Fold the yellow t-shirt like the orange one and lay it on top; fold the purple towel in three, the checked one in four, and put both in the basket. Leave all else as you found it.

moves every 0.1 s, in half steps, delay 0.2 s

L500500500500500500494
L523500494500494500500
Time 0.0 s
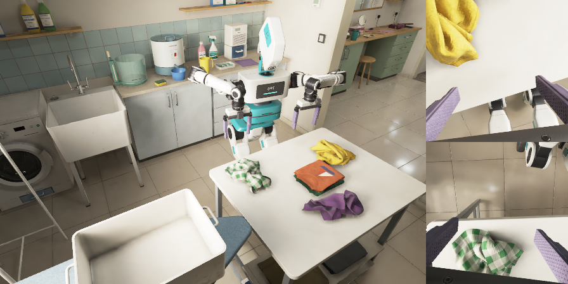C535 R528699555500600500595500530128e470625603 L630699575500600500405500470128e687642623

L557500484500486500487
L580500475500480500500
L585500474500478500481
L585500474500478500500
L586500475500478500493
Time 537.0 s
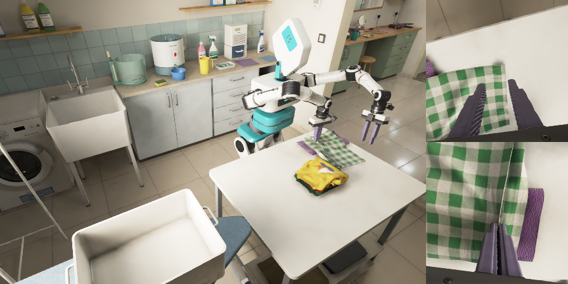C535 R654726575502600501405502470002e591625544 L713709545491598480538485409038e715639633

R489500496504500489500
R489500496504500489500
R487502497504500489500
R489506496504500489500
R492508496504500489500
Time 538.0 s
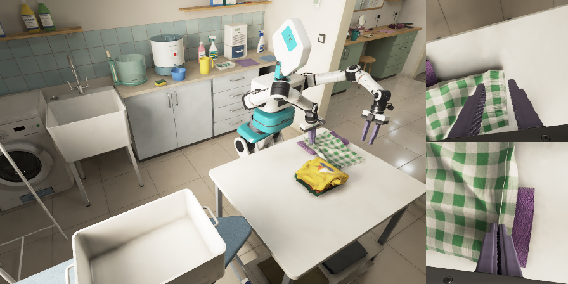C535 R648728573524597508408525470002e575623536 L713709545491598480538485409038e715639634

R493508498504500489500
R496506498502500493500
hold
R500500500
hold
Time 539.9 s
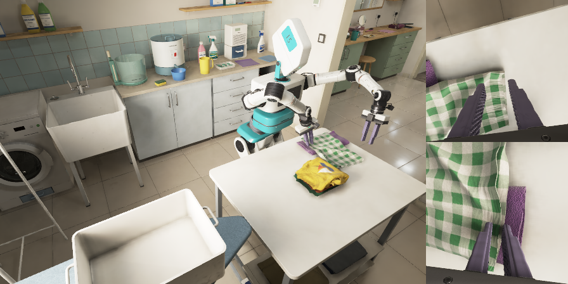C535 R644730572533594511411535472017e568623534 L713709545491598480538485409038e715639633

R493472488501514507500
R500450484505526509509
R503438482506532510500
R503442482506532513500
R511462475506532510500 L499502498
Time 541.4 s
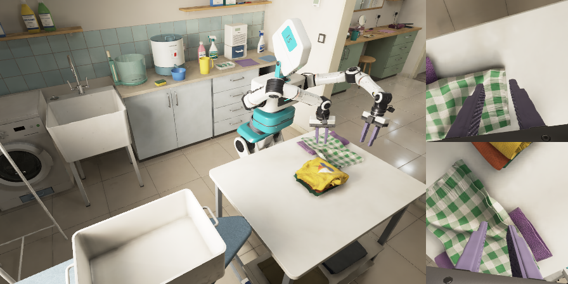C535 R652713552519598506410515540033e570619537 L710711543490598485537490408041e712640628

R526494465504530505500 L496504495506500501503
R526494465505530506500 L495504494
R525498464505532503504 L495504494503502500500
R524508460505534503500 L492512494504502499500
R524518454505534503500 L489520491506500501500
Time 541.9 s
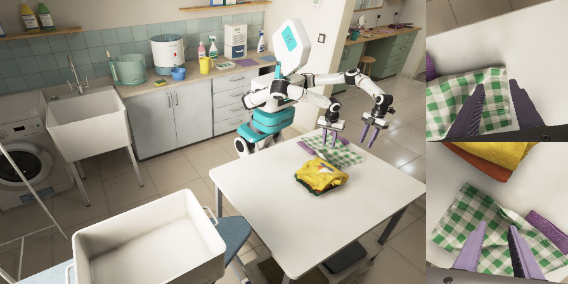C535 R659712543517598506425509565037e577622538 L709711542489599489536494407041e710641624

R524524451505536503500 L487524487507500499500
R524524451505536503504 L488522486
R523522452504536502500 L487522487504500499500
R520520455503534503500 L490522488504498499500
R513512471501522502500 L494514492
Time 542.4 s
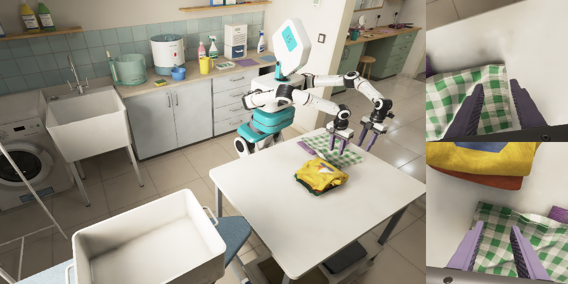C535 R666716531515599507450502586045e584628537 L706716539489599494535498407044e706644618

L497504497502500499500
hold
R500500500
R502504499 L501504502
R506524501500500503500 L504524502
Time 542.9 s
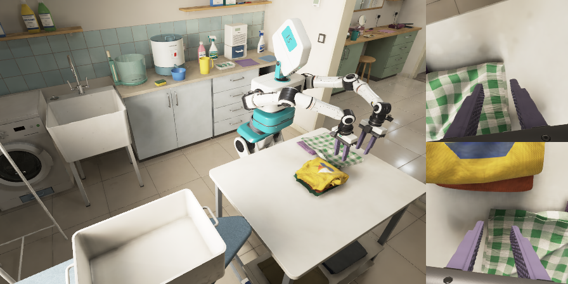C535 R669719524515599506465500594045e588632537 L705719537490599497536500407044e704646614

R511548501498500504500 L508548504500500497500
R516560500498500504500 L513560503
R514556501498500504500e526542499 L511558501
R507542502 L507544502
R503530500 L501530502
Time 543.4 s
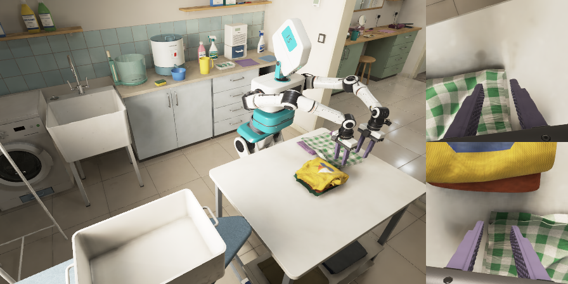C535 R670726524513599505465500594045e593637538 L706726538491600497536500407044e705650614

R500522500 L500522500
R500522500 L500520500
R500514500 L500512500
hold
hold
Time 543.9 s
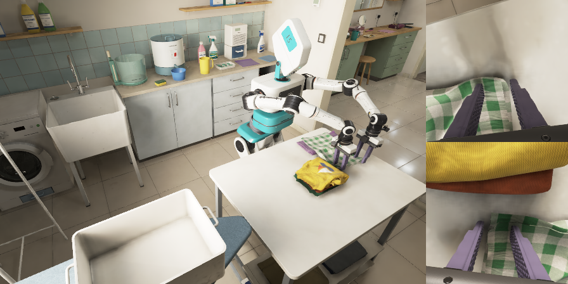C535 R672736525511599504465500594045e595643537 L707736538492600497536500407044e706654614

R500506500500500500494 L500504500502500499494
hold
R500504500 L500504500500500500500
hold
hold
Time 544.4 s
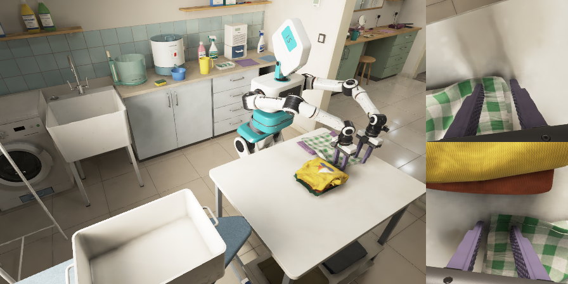C535 R672736525511599504465500594045e595643537 L707736538492600497536500407044e705654613

hold
R500504500500500500494 L500504500500500500495
hold
L499504498500500500497
hold
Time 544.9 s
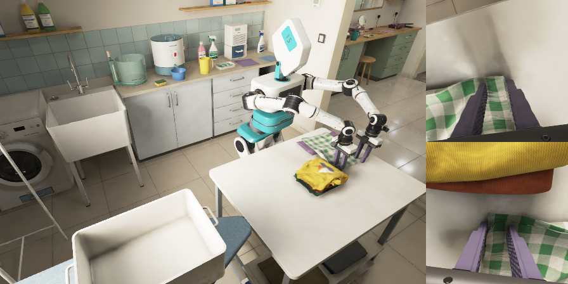C535 R672736525511599504465500594033e595643537 L707736538492600497536500407033e705654613

hold
R500504497500500500494 L502504499498500501497
L502502499498500501497
L500502500500500500497
R500504500
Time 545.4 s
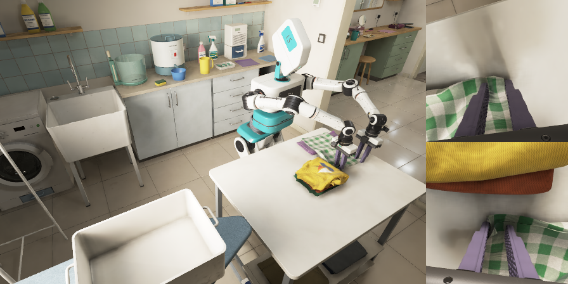C535 R672736525511599505465500594027e595643537 L707736538492600497536500407028e705654613

hold
hold
R500504500500500500494 L500502500500500500497
L500502500500500500497
L502502499500500500497
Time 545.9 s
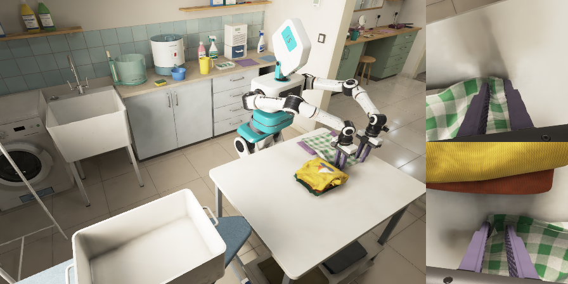C535 R672736525511599505465500594027e595643537 L707736538492600497536500407022e705654613

hold
hold
hold
R499504498500498500494 L500502500500500500497
hold
L502502499500500500497
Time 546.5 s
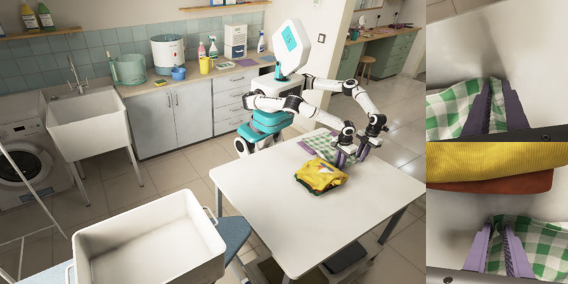C535 R672736525511599505465500594021e595643537 L707736538492600497536500407019e705654613

hold
hold
hold
R500504500500502500492 L500502500498500501493
R500504500500502500492 L500502500498500501493
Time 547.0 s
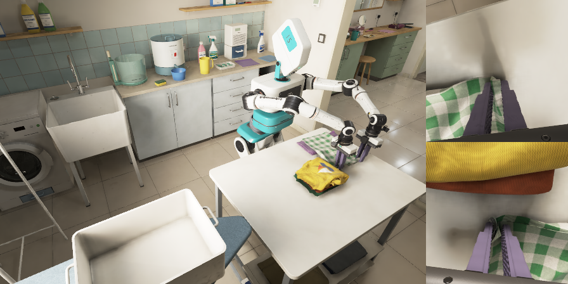C535 R672736525511599505464500593015e595643537 L707736538492600497536500407015e705654613

R499504498500500500492 L500502500500500500494
L499502498500500500494
R499504498500500500495 L500502500500500500494
hold
L502502499
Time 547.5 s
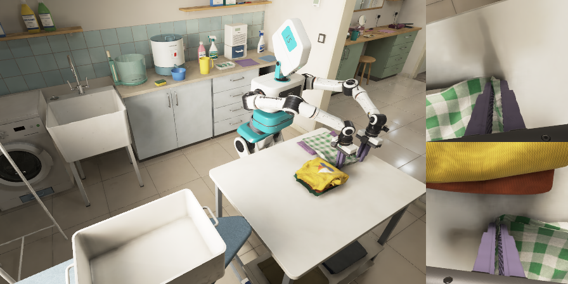C535 R672736525512599505464500593003e595643537 L707736538492600497536500407012e706654614

hold
hold
hold
R498484504 L498484501
R497466505 L498464504e501472507
R498454507 L498452507
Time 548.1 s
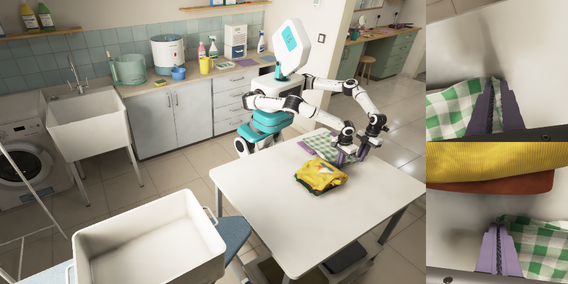C535 R672736524512599505465500594003e595643537 L707736538492600497536500407012e706654614

R496454508 L496454508
R494458515498500501500 L493460516
R491460523497500500500 L489460525499500498500
R489460527 L490460529
R489462527499500498500 L490462529497500500500
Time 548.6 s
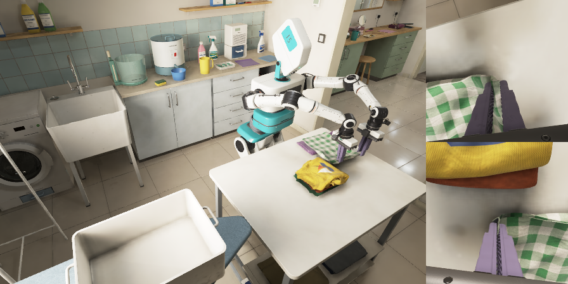C535 R671726527511599504465500594003e593636538 L706726540492600497536500407012e707647617

R489464527497500500500 L489464527
R489464530 L489464527497500500500
R487468532497500500500 L487468529
R487476532 L487476532
R487480532 L488480533500500500500
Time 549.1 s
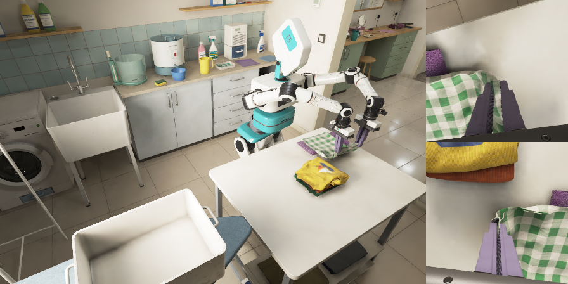C535 R668715534512599501465503593003e588626541 L703715548493600494536497407012e711639627

R490482532499500498500 L488482533497500500500
R488480533 L487480532e507480536
R488480533497500500500 L487480532499500498500
R487480532 L487480532499500498500
R489482530 L489482530
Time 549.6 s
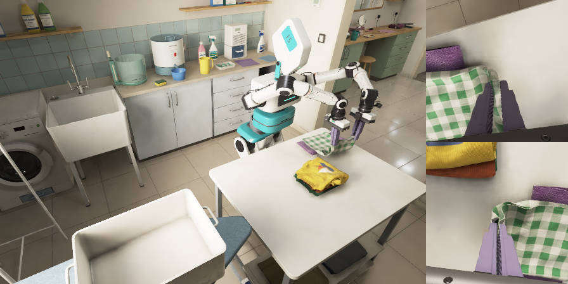C535 R665709543514599499465506593003e584618544 L700709557494599492536494407012e714634637

R493488519500500500500 L493488519
hold
hold
hold
hold
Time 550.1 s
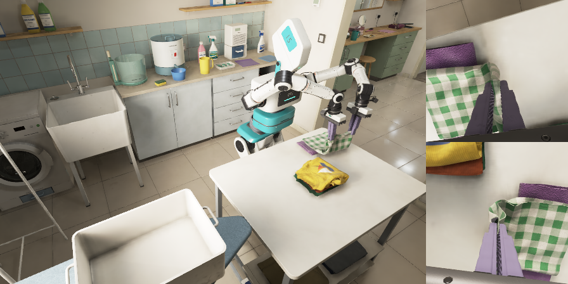C535 R662705549514599498465507593003e582614547 L698705563495599491536493407012e715632643

hold
R491496518499496498500 L494498518497500503500
R484494534499492498500 L485494536494500502500
R482490544500492497500 L482490544494500502500
R481490542502492499500 L482490544497502503500
R479492541503492500500 L483492543498502504500
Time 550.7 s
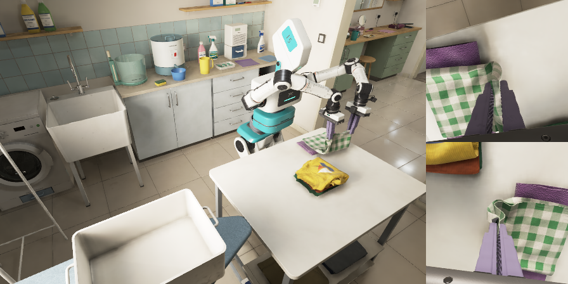C535 R661705553514599498462507592003e580613548 L696705566494599489536492407012e717632647

R482494541503492500500 L482492541497500505500e506498547
R485504538502492499500 L484502537497500503500
R487512534500492500500 L485512536
R487516532499492498500 L488518533500500500500
R486518533499494498500 L488516533497500500500
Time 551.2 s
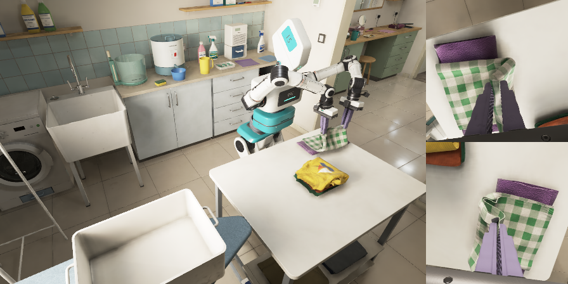C535 R656704564516599501456506589003e577609550 L692703578491598485536489407012e719632660

R487518534500494497500 L487516532
R488516533502492499500e503488519 L487518532499500498500
R487516532500492500500e506480532 L487518532
R487518532499492498500e507478536 L488518533
R489522530499492498500e509480536 L489522530497500500500
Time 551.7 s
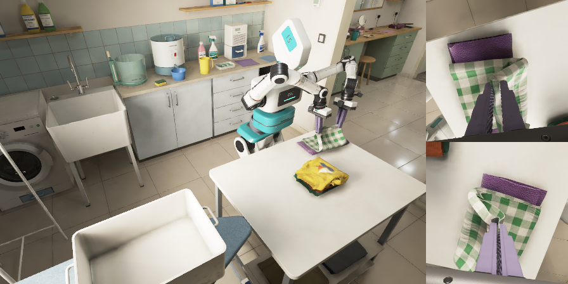C535 R652708573517599501450507586003e577606553 L688708586492598483535487407012e720635668

R491526526500494497500e514484535 L491526526
R492530525502494499500e514488533 L491528526
R491530526502494499500 L491530526500500500500
R491530526500494497500e516494528 L492530525
R491530526499494498500e518492534 L491530523499500498500
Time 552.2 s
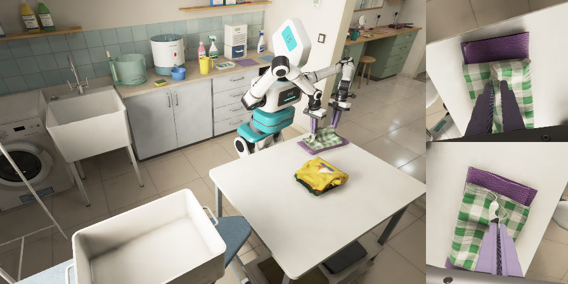C535 R650714580518598502445509583003e580602563 L686714594492598481535485408012e722639675

R491530520499494498500e522498529 L491532520
R494532515499494498500 L493534519497500500500
R494534515500494500500 L493534516e506534513
R494532515500496500500 L496532514497500500500
R496520508 L499520508
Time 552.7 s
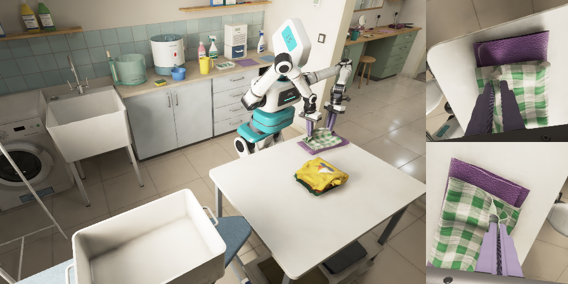C535 R647722586520598502441510580003e586601571 L683722600493598481535484408012e722644679

R498506501499498498500
hold
R500500500
L500500500
hold
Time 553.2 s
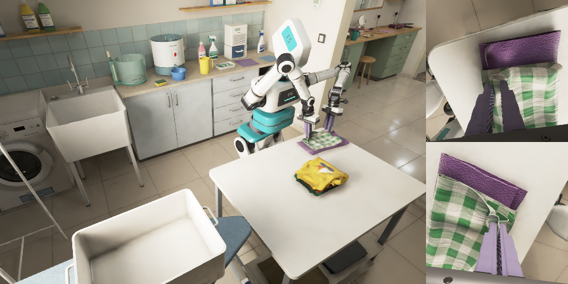C535 R646727588520598503439511578003e589602573 L682728602493597479535483408012e723648681

hold
hold
hold
hold
R500500500500500500525 L500498500500500500516
R500498500
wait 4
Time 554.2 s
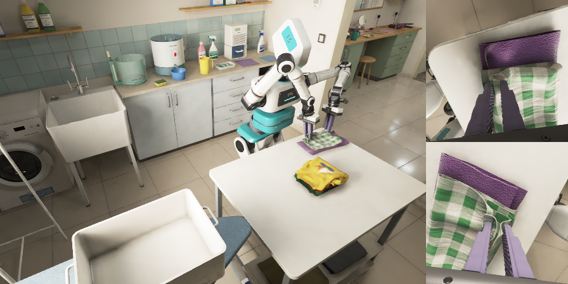C535 R646727589520598503439511578028e589602573 L682727602493598479535483408018e723648681

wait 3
R495496512503498503500 L495496512507500502500
R488492526507496505500 L488492526514500504500
R487490532508496506500 L486490530515500506500
R487488529508496506500 L487488529515500506500
R493474519507496505500 L493474519511500504500
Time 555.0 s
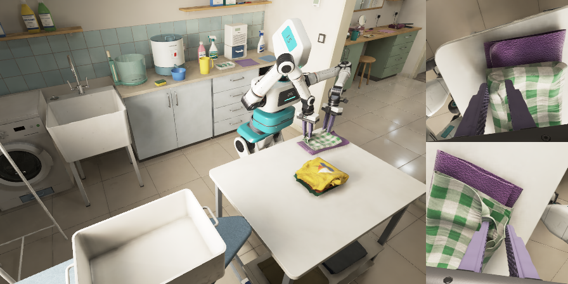C535 R645726591519598505438508578028e588602572 L681726605492598484535488407028e723647681

R496458508504494505500 L499458508508500504500
R501450504503494503500 L501448504507500502500
R503452503504496502500 L501452504505500503500
R501470502 L501470502504500502500
R501490502
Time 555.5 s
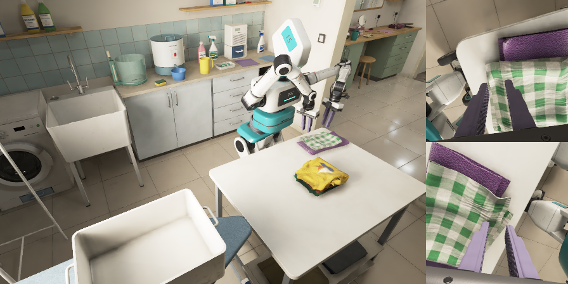C535 R644718596514599510434501575028e583601566 L680718610488599493536498407028e722645681

hold
hold
hold
hold
R497500490497488503503 L510500494499514496503e498490494
R493500480494476502504 L519500489498528494505e497488487
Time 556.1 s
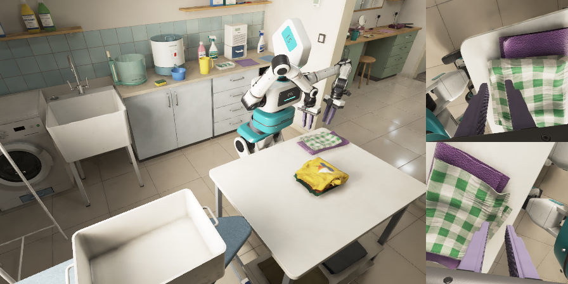C535 R644714596513598512433500575028e580601565 L680714610487599495536500407028e722643680

R493498472494472499500 L523498486498534491500
R493498472494472499506 L523498486498534491504
R491498474493474501500 L523498486498534491500
R492498475493474501500 L523498486498532491500
R492498475493472501500 L523498486498532491500
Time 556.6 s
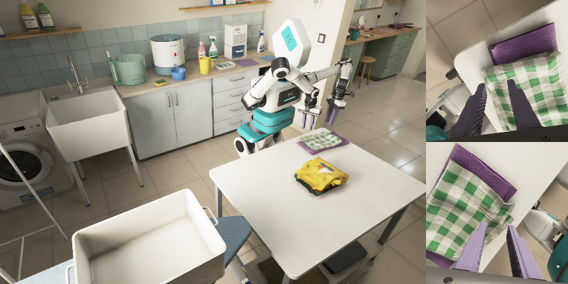C535 R642714591511599510420502560034e579603560 L684714607492600496513497401035e722641678

R492498475493472501503 L523498486498534491504
R492498475493474501500 L523498486496534493500
R492498475493474501500 L524498485495532491503
R492498475494474502500 L523498486497532490500
R494500474494472502500 L520500486498534491500e498490494
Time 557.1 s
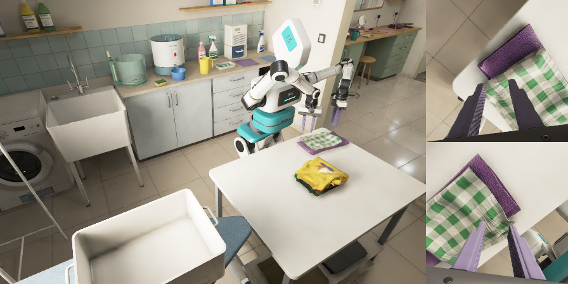C535 R640713585508599507409505540037e577605555 L690713604498600496484495401039e722641675

R496504480494472502500 L515504490501534494500e499496493
R496508485496474501500 L511508491502534499500e502504493
R498512488497474503500 L508512494503534500500
R498512488497474503500 L505512493503534500500
R498512488497474503500 L505510493503534500500
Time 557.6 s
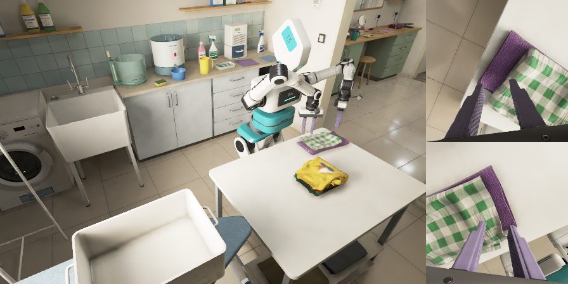C535 R639714578505600503401505513037e576608551 L695714600502600494451496413042e722641673

R497510487498476501500 L506510495503534500500
R497512487498476501500 L506512495504534499500
R497512487497474503500 L508512494503534497500
R498512488497474503500 L508512494503534500500
R498510488498474501500 L506512495503534500500e501502489
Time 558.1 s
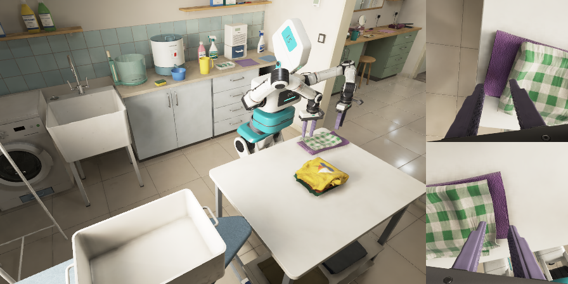C535 R638717575503600502400503491037e577612547 L696717599500600497428498431042e723643670

R497510487498474501500 L505512493503534500500e501498489
R497510487497476503500 L505510493503532500500e501498492
R499508493498486501500 L505506496500520500500
hold
hold
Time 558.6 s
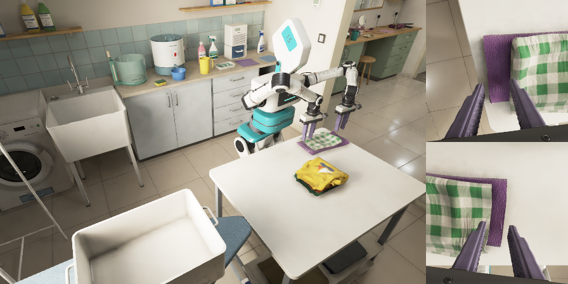C535 R637720571500600500406500465037e578615544 L698720597500600500408500460042e724643667

hold
R504534502498500501513 L501534502
R507564502 L504564502
R507558502500500500500 L505560503
R503534500 L501536502
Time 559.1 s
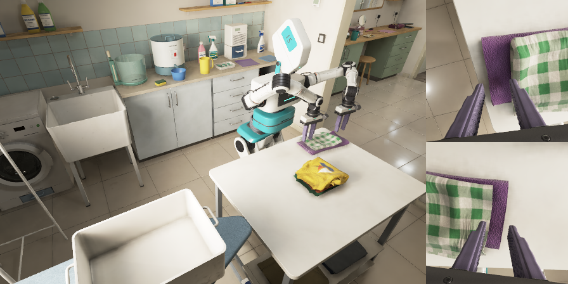C535 R638723571500600500407500463037e580617543 L699723597500600499407500463042e724645667

R498524501 L498524501500500500500
R498522501 L500524500
R499524498 L500524500
R500524500 L500522500
R497520500 L500518500
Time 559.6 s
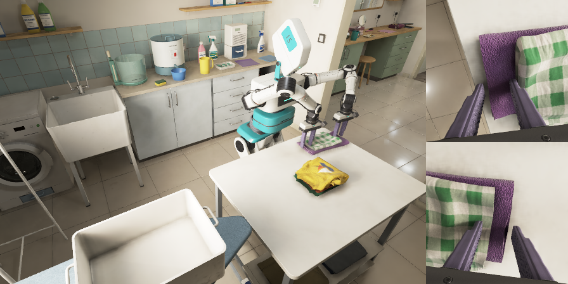C535 R638734572500600500407500463049e585621543 L699734597500600500407500463042e725649666

R497520500
hold
hold
R499518498503500497500 L501516502499500506500
R499516498507500489500 L501514502496500514500
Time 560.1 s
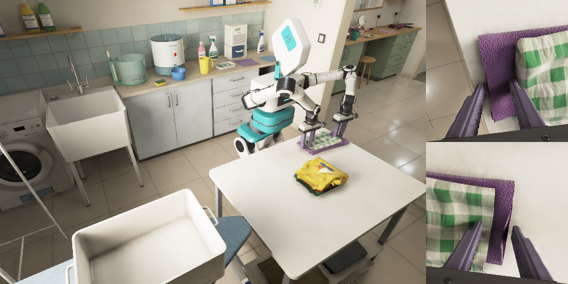C535 R639734572502600500407502463049e585621543 L699735597499600499407499463042e725650666

R500514497507500486500 L500512500494500515500
R500512497507500486500 L500510500494500515500
R500510497504500492500
hold
L501506502
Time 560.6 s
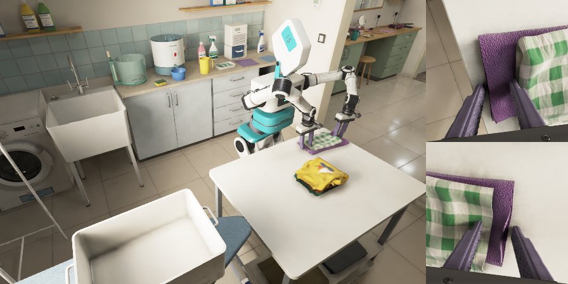C535 R639735572515599506408516463049e578621539 L699736597488599494408486463042e725653672

hold
hold
R499508498500500503495 L500506503502498499495
hold
hold
hold
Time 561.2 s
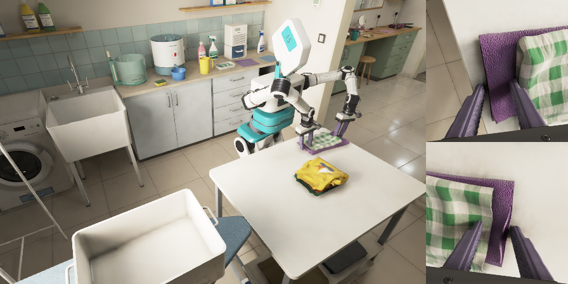C535 R639735572516598507409518463050e577621539 L699736597487599494408485463042e725653672

L501508502
hold
R497508497498500504495 L501506502503500500496
R499508498 L500506500501500502500
R500510500498502501494 L498508501501500502496
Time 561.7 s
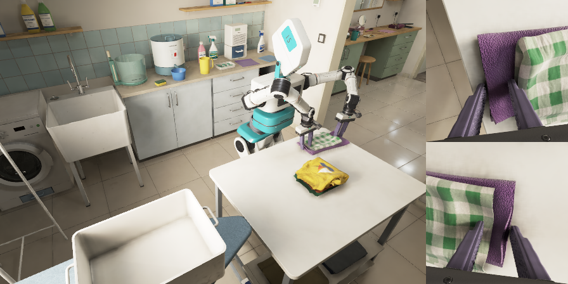C535 R639735572517598507409518463040e577621539 L699736597486599494408485463034e725653672

R502508499500502500500 L497508500500500503500
R502508499502500499495 L497508500500500503495
R503510500502500499500 L497506500500500503500e500496503
R503508500502500499494 L497506500500500503494
R506508501502500496500 L494508499500500503500
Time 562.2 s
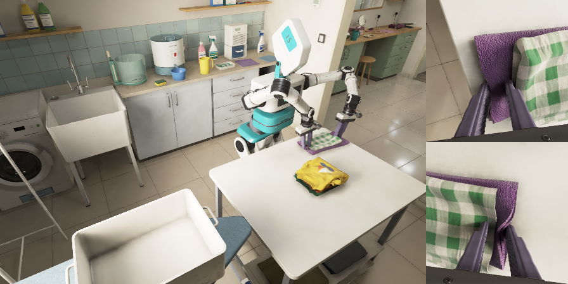C535 R640735572519598507409520463030e577621539 L698736597484598493409482463028e725654673

R503510500502500496495 L496508498498500504495
R504508502503500495500 L494506499499500506500
R504508502503500495494 L497508500499500506495
R504508502503500495500 L496508498498500507500
R506508501502500496492 L497508500498500507493
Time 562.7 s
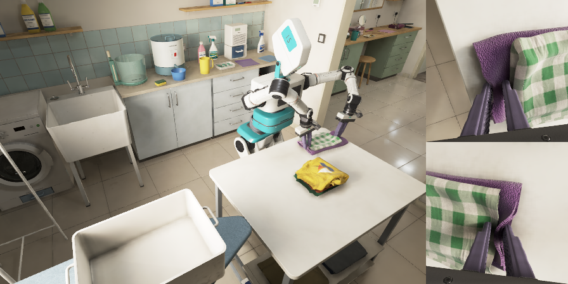C535 R641735573525596510411527464016e575621538 L697735596479597491410477463016e725654674

R506508501 L494508499498500507500
R506506501500500500495 L494508499498500507495
R507506502500500500495 L496508501499500506495
R506506501 L497508500
hold
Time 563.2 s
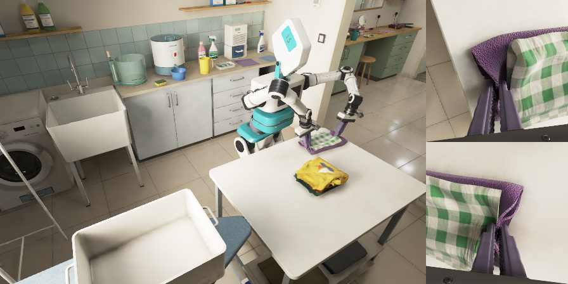C535 R642735573528595511411530464008e574621537 L696735596474596488411471464008e725655676

L497506500
R502504499 L498506501
hold
hold
hold
hold
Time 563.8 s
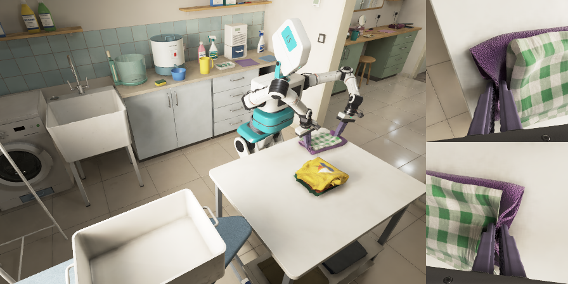C535 R643735573528595511412530464007e574621537 L696735596473596488412471464008e725656676

hold
R503498500 L498498501
R503490500 L497488500
R502484499 L497482500
R502482499 L497480500
R502480499498498501500 L497480500500498500500
R503480500 L499480498
R503480500500498500500 L499478498
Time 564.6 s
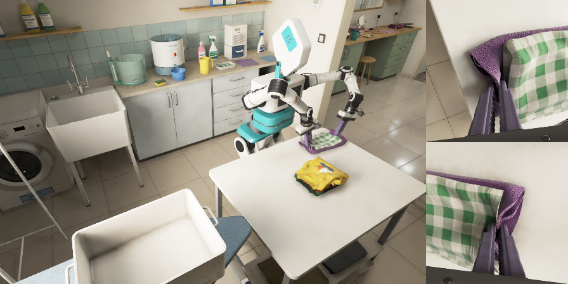C535 R643731573527596511411530464006e573620537 L695732596473596489411471464007e725655676

R502478499 L497476497
R502476499 L496474498
R503472500 L496474498
R503472503 L496474498
R501472502 L495472497e497484497
